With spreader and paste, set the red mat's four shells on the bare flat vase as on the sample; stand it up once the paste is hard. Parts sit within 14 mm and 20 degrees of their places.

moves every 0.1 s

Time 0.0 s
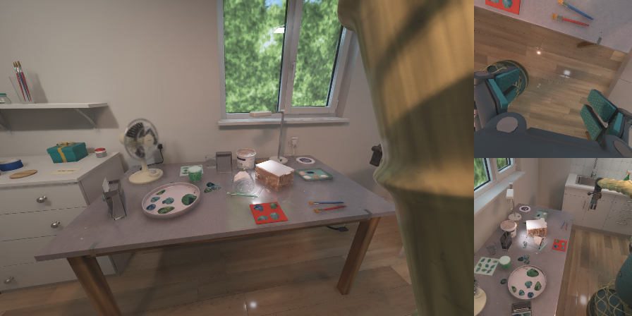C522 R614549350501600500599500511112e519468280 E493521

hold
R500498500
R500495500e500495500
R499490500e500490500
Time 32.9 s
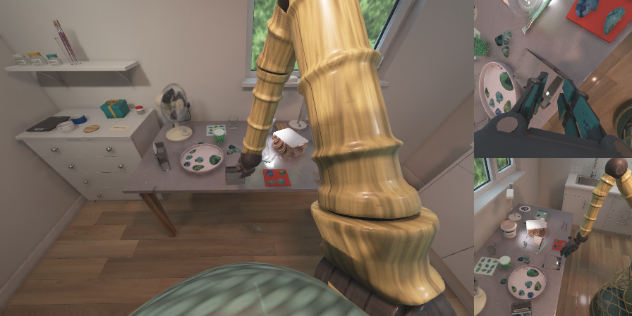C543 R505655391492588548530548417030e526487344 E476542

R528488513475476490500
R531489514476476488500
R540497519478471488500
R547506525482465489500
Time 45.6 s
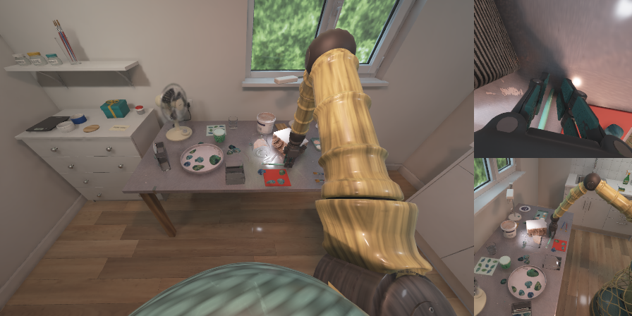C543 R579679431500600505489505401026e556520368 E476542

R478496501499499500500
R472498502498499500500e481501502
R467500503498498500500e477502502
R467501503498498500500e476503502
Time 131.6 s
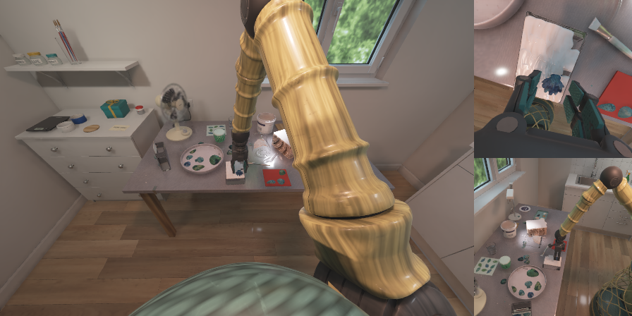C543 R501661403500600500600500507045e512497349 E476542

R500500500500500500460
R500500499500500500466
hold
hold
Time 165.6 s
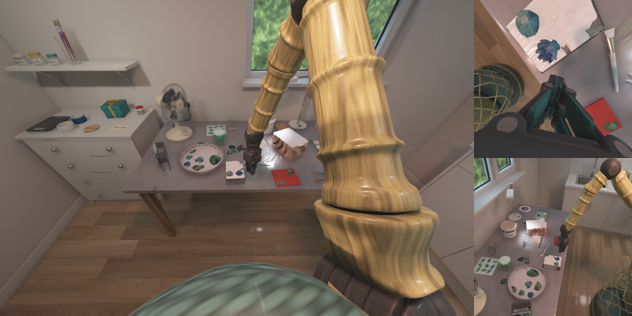C543 R519658396499600500568500573000e536492350 E476542

R557513488501449499500
R549520489500451499500
R541524490500455499500
R532523493501463499500
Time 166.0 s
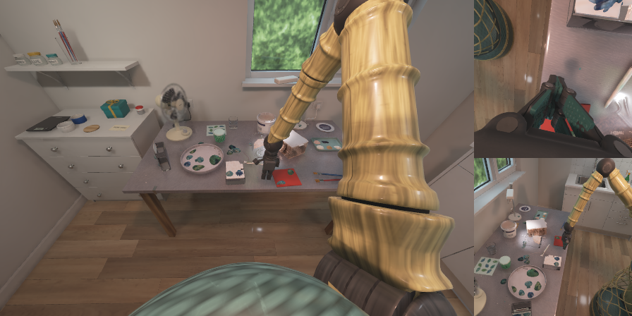C543 R537666391499600500512500599000e561497352 E476542

R525519494501470499500
R518513495500479499500
R511507497500487500500
R505503499500493500500
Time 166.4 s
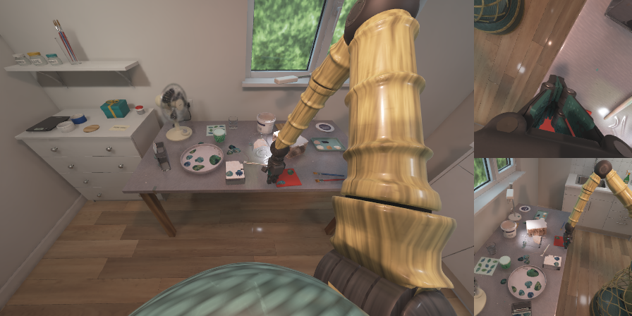C543 R546672389500600500478500598000e570502354 E476542

R501501499
hold
hold
R500504499500500500514
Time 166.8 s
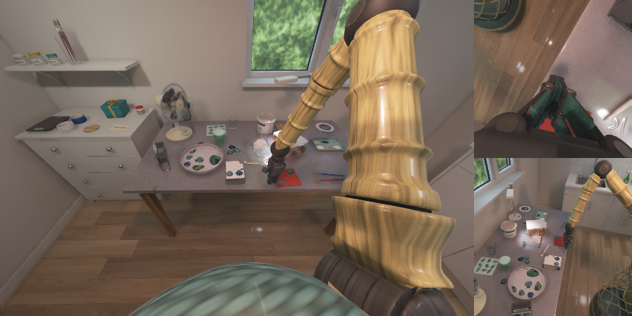C543 R546672389500600500475500597000e570502355 E476542

R500510499500498500500
R499512500
R500510500500498500500
R506505501
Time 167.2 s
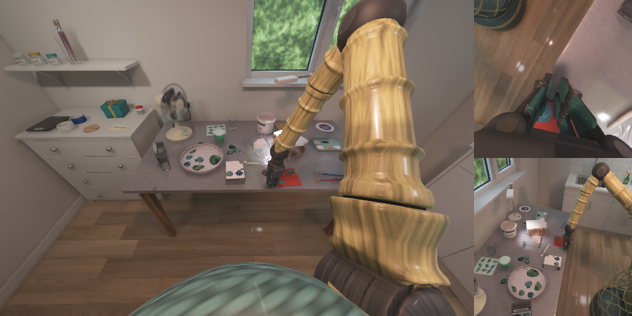C543 R546677389500600500472500596014e569505357 E476542

R514501503
R520500506
R523500507
R525500507
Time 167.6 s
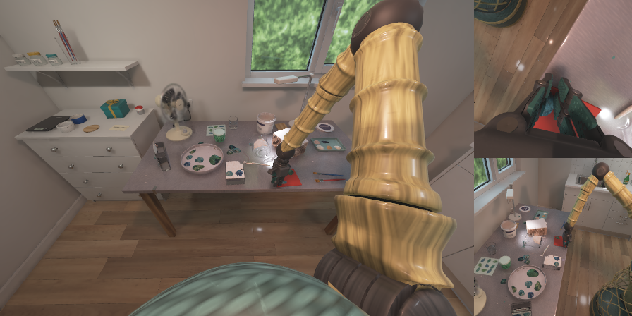C543 R555677391499600500472500596014e577507356 E476542

R526499508
R527500508
R527500508
R528500508
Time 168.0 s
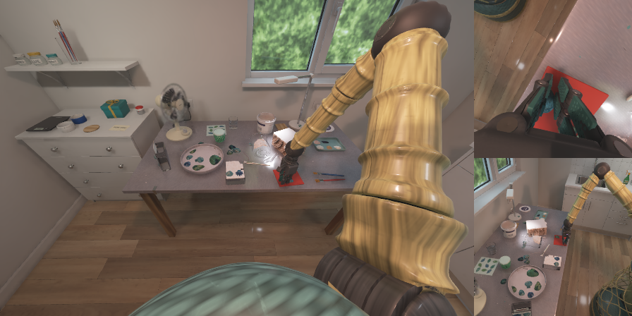C543 R565677394499600500472500596014e589509353 E476542

R528501508
R528501508
R527501508
R523501506
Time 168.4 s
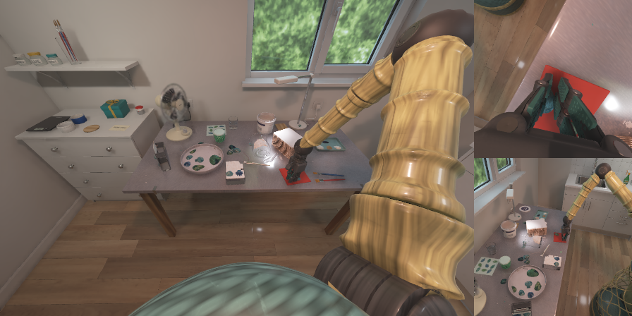C543 R579677398500600500472500596014e600512349 E476542

R517501505
R509501503
hold
hold
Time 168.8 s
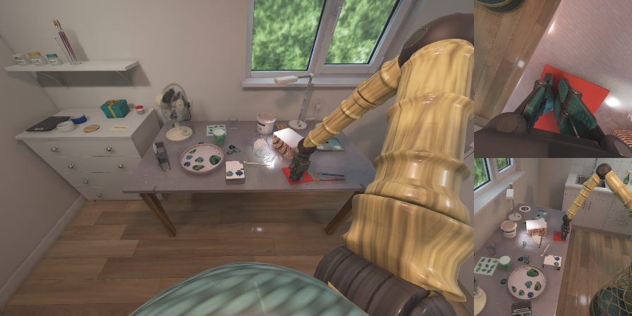C543 R582677399500600500472500596014e604514347 E476542

hold
R502493500
R507488501500501500500
R519490503500505500500
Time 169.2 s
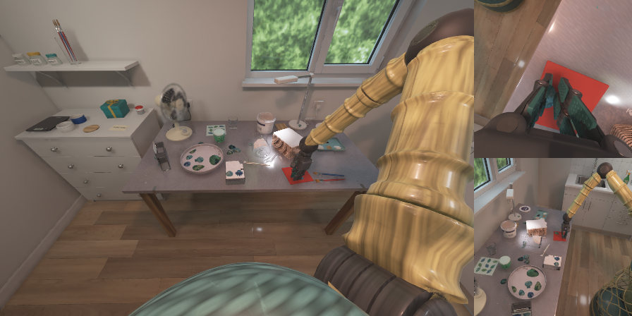C543 R585674400500600500474500596014e605512345 E476542

R532496505500508500500
R540500507500509500500
R539500507500509500500
R530500505500507499500
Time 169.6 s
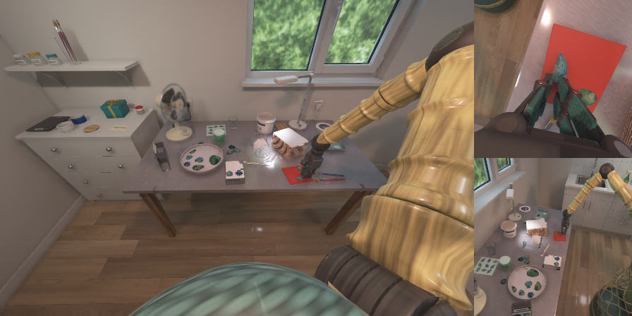C543 R599674402499600500485500599014e615515340 E476542

R518499503500504499500
R508502501500502499500
R501506499
R499508499
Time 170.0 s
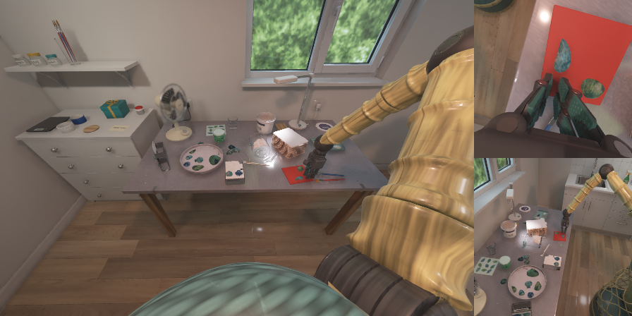C543 R604676402500600500489500599014e616516339 E476542

R497507500
R490504499
R481501497
R474499497
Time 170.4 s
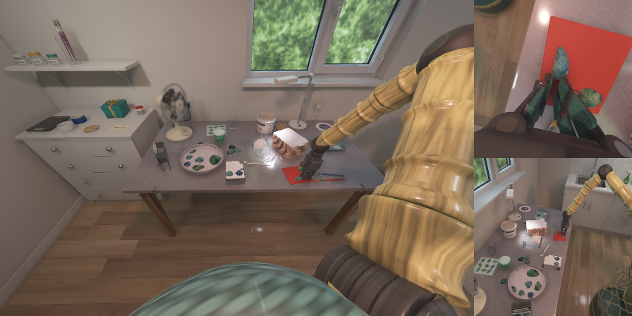C543 R599677402500600500489500599014e614517343 E476542

R471498496
R470497495
R470497496
R473498497
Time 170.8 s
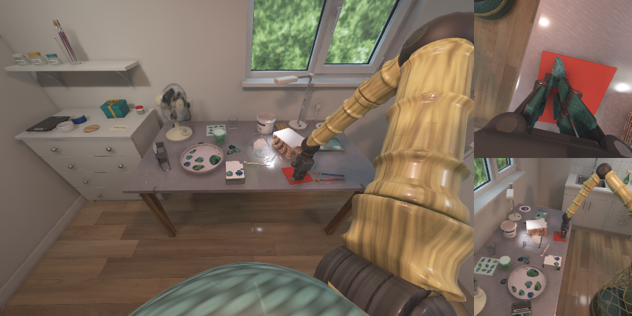C543 R586677401500600500489500599014e604513347 E476542

R478499497
R487499498
hold
hold
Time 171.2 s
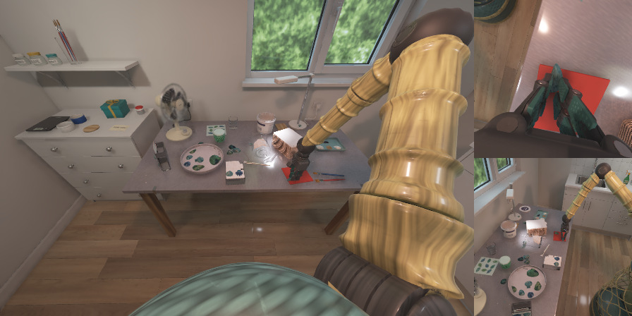C543 R582676400500600500489500599014e599512349 E476542

hold
R504497500
R510494501
R516495501
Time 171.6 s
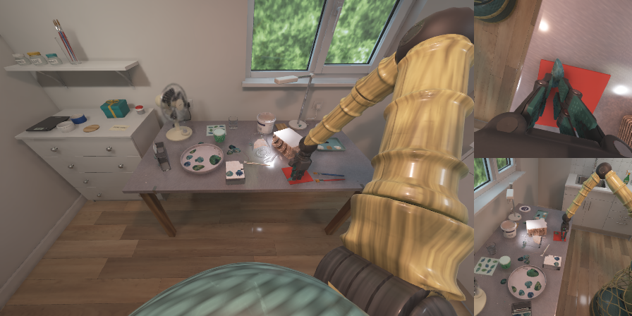C543 R584675401500600500489500599014e601512347 E476542

R520498502500499500500
R518500501
R513500501500499500500
R506502500
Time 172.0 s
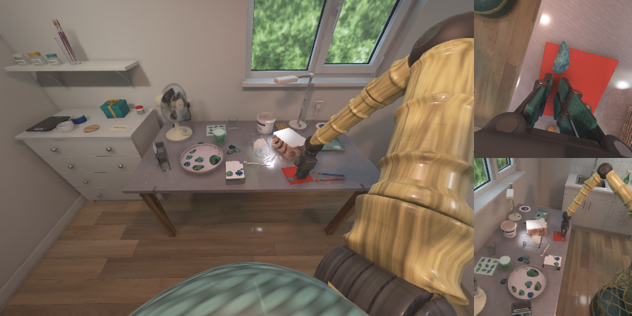C543 R591675401500600500488500599014e607513344 E476542

R501504500
R499505500
R498505500
R493503498
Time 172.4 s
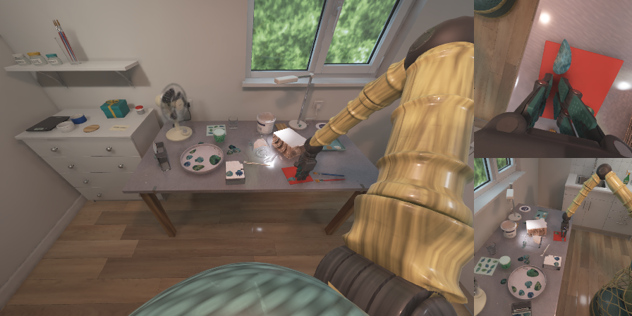C543 R591678401500600500488500599014e607515346 E476542

R487500498
R483498497
R482498497e490497504
R483498497e490497504
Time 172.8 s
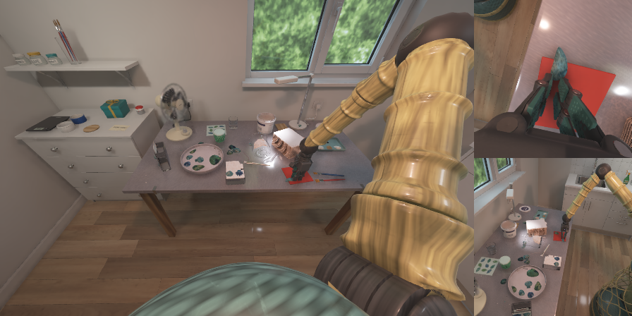C543 R585677400500600500488500599014e603513348 E476542

R486499497
R491499499
hold
hold
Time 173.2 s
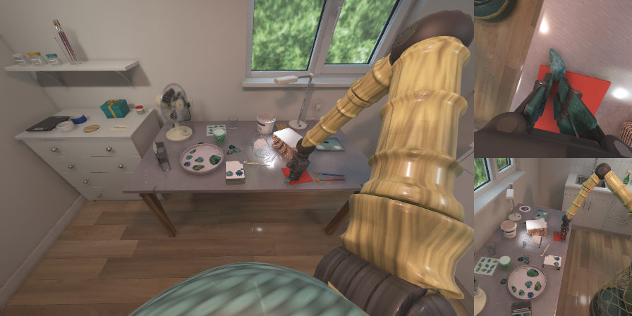C543 R581677400500600500488500599014e600513349 E476542

R501500499
hold
hold
hold
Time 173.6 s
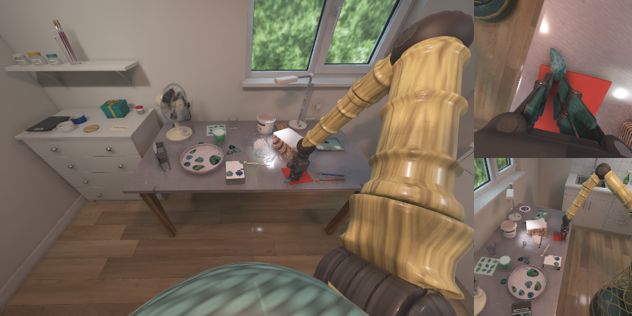C543 R582677400500600500488500599014e600513349 E476542

R499493500500500500533
R497487500500499500500
R486488497500497500500
R475494493500495500500
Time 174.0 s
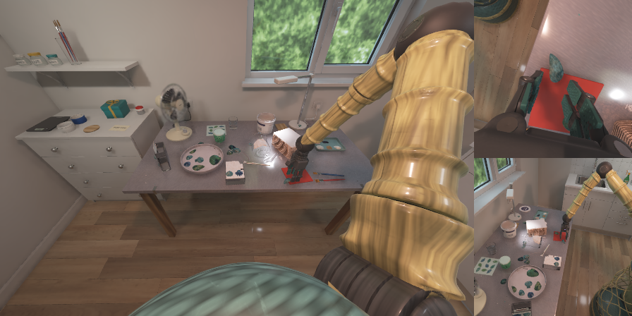C543 R579674400500600500486500599047e599510348 E476542

R470499492500493500500
R470499493500493500500
R476499493500495500500
R484499495500497500500
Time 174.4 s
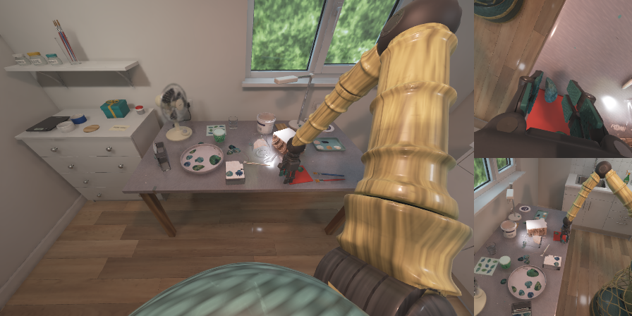C543 R567673397500600500477500597047e590507351 E476542

R492499498
hold
hold
hold
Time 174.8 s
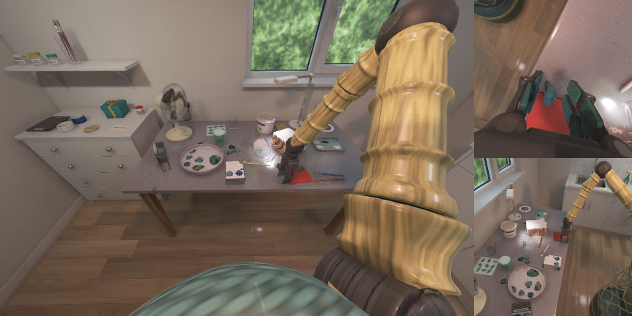C543 R566673396500600500476500597047e589507351 E476542

hold
hold
R499505500500501500500
R499510500500502500500
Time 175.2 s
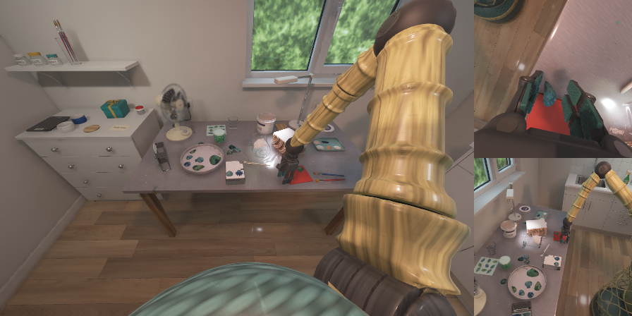C543 R565675397500600500477500597047e588508352 E476542

R500512500500502500500
R500511500500502500500
R500509500
R500506500
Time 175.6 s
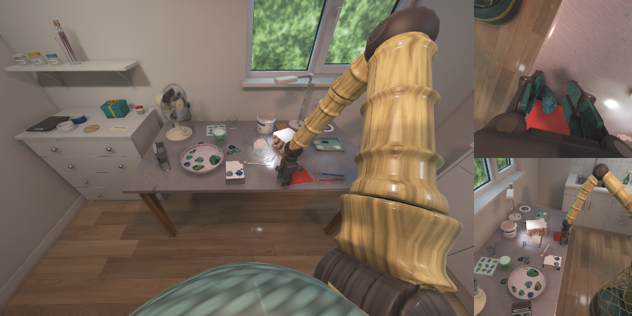C543 R566679397500600500479500598047e587511355 E476542

hold
hold
hold
R500500499500500500472
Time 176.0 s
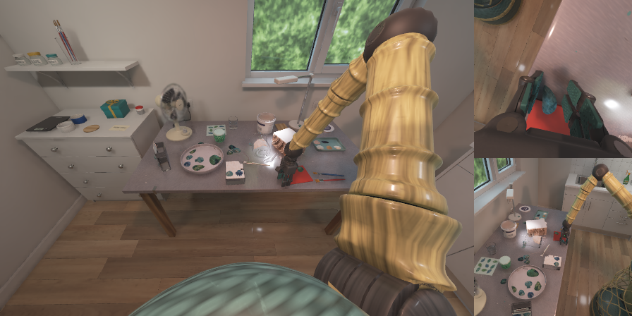C543 R566680397500600500479500598047e587512355 E476542

hold
R499500500
hold
hold
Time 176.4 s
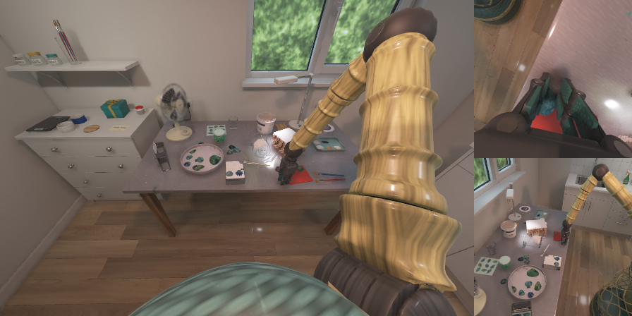C543 R566680397500600500479500598023e586511355 E476542

hold
R500494500
R500486500
R500476500
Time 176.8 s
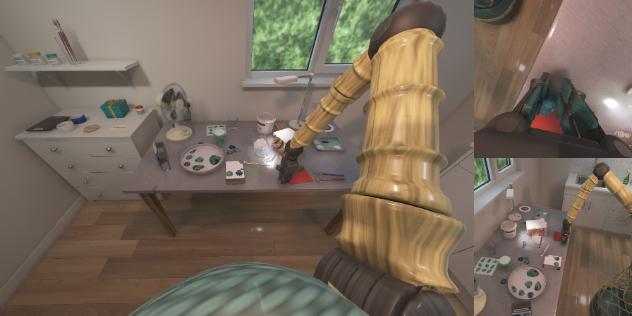C543 R566676396500600500479500598023e587509353 E476542

R498468500
R494463500500503500500
R488464503500508500500
R473473509499519500500
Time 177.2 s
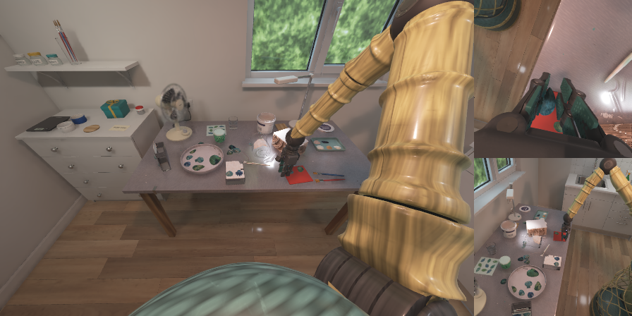C543 R563662397499600501485499599023e588499346 E476542

R457484514499529499500
R445491519499537499500
R440495519500541500500
R439496519500543501500
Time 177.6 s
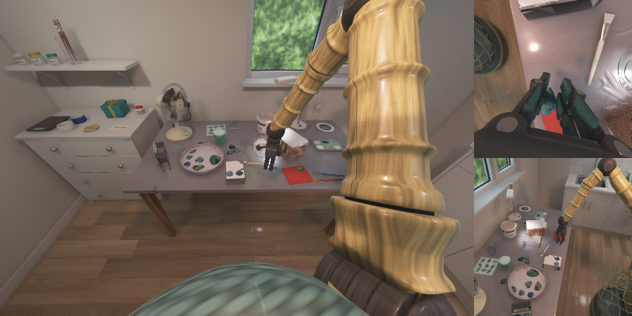C543 R539658406501600500543500590023e563495351 E476542

R439497520500543501500
R438499521500543501500
R437501520500543500500
R438502519500543500500
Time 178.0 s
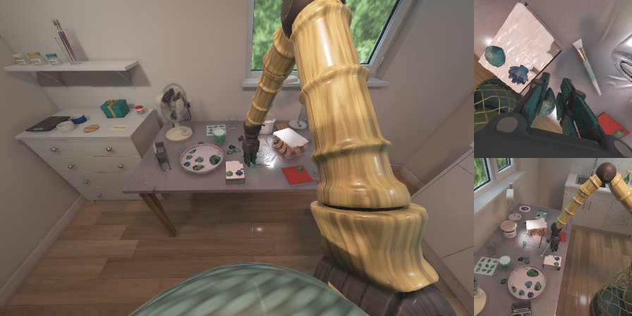C543 R513658415501600499589500546023e533498354 E476542

R441503519501542500500
R447503517500538501500
R455502515500532501500
R468501511500523501500
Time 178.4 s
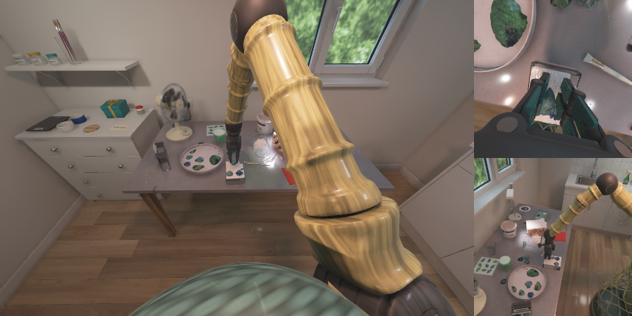C543 R491659422500600499600500494023e508504353 E476542

R480501506501514500500
R491501502501507500500
hold
hold
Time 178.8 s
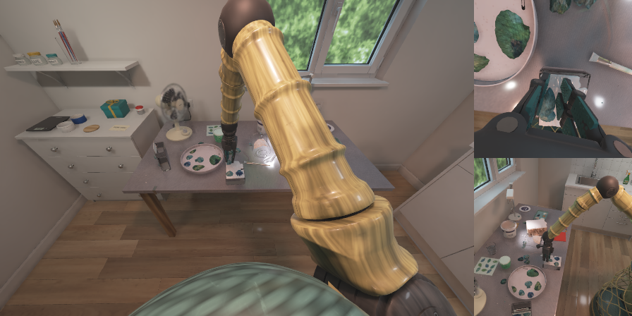C543 R487659424500600500599500485023e501506352 E476542

hold
R500499500
hold
R500501501500497500500
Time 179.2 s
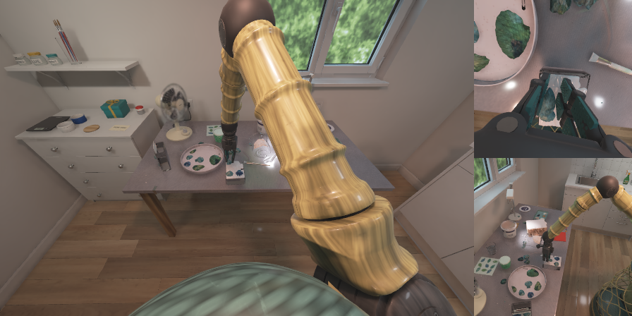C543 R488659424500600500599500485023e501506352 E476542

R500504501500491500500
R499508501500487500500
R499510502500486500500
R499510501500489500500
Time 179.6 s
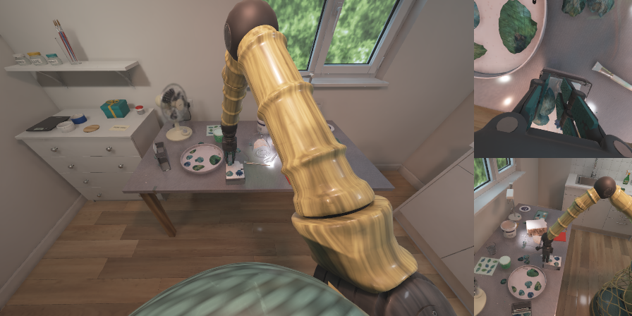C543 R487662424500600500600500502023e504508355 E476542

R500511500500494500500
R500509499
hold
hold
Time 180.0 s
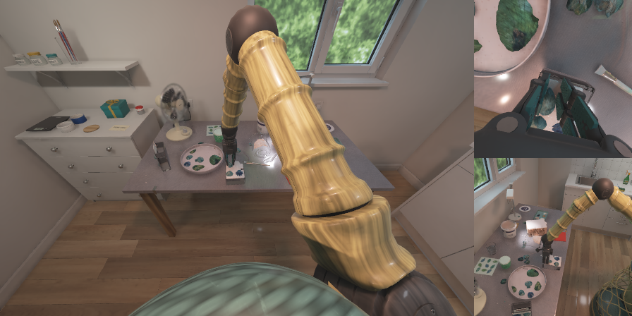C543 R487666424500600500600500507023e505511357 E476542

hold
R500500500500500500510
R500500500500500500508
hold
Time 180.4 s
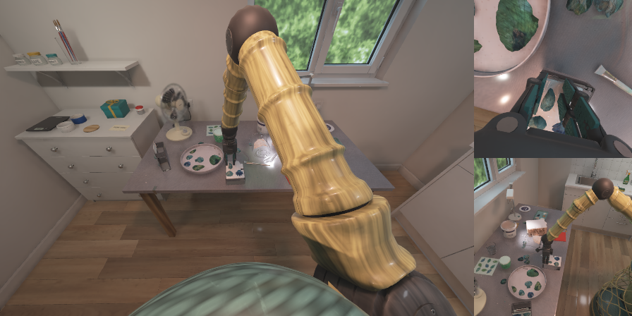C543 R487666424500600500600500507031e505511357 E476542

hold
hold
hold
R500496500
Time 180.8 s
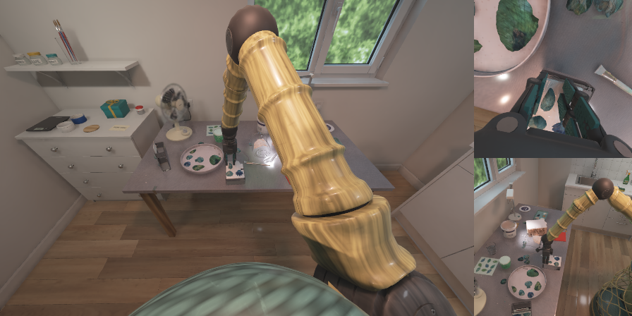C543 R487666424500600500600500507031e505511357 E476542

R500490500
R499487496
R499489489
R499494485
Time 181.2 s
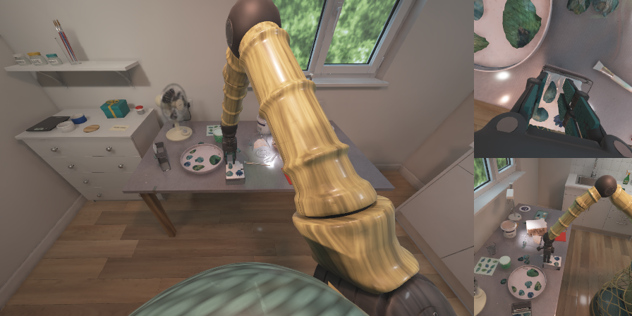C543 R487661422500600500600500507031e505507354 E476542

R499498486
R499499490
hold
hold
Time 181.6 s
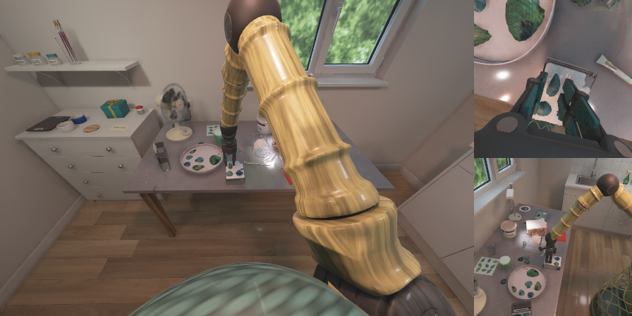C543 R487661418500600500600500507031e504504352 E476542

hold
R500500500500500500469
hold
hold
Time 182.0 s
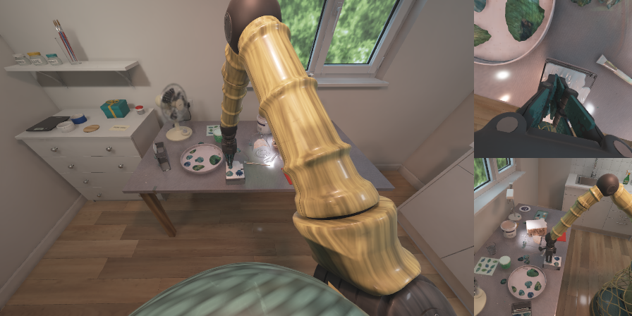C543 R487661418500600500600500507000e504504352 E476542

hold
hold
hold
hold
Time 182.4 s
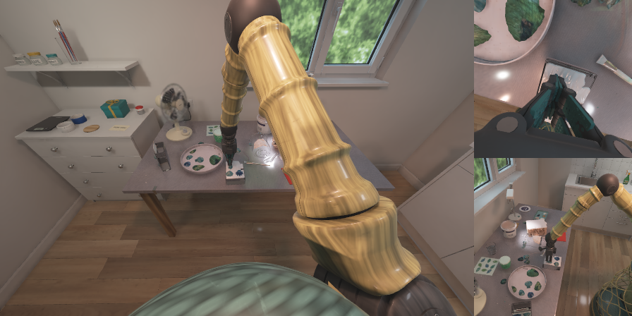C543 R487661418500600500600500507000e504504352 E476542

hold
R500502499
R500505499
R499506500
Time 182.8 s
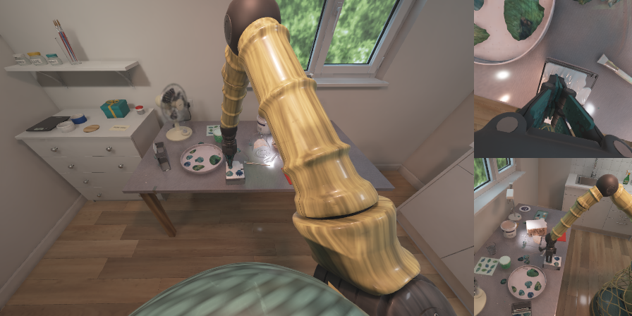C543 R487662418500600500600500507000e504505353 E476542

R499507500
R500507500
R500506500
R500505500
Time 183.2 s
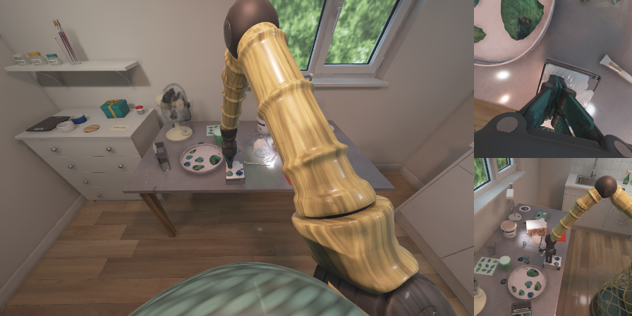C543 R487664418500600500600500507000e504507354 E476542

hold
hold
hold
hold
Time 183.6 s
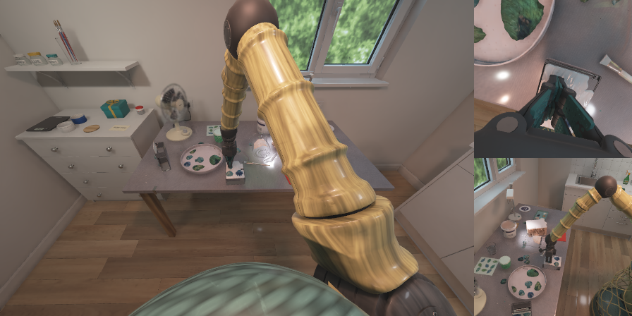C543 R487665418500600500600500507000e504507354 E476542

hold
hold
R500505500
hold
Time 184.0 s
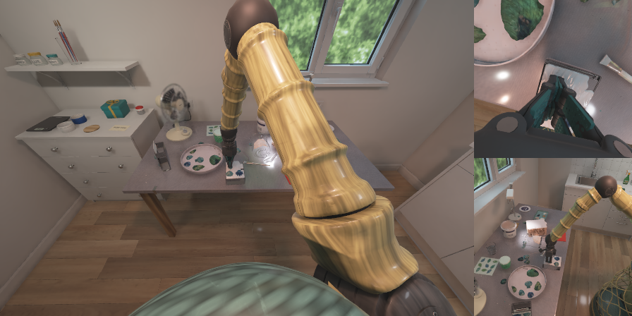C543 R487665419500600501600500507000e504507354 E476542

R500504500
R500495500
R503486499499501500500
R515480498500506500500
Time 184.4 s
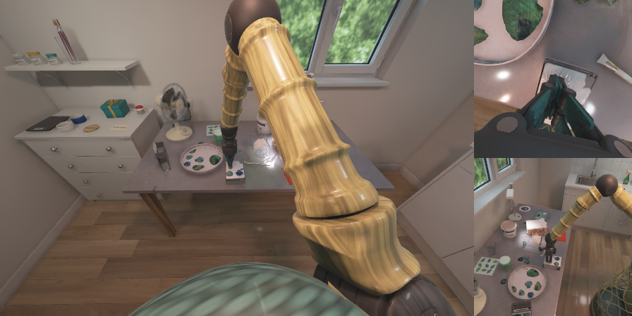C543 R487662418500600500600500506000e505505353 E476542

R531482497500512500500
R549488496500518500500
R563494495500523500500
R570496494499526500500
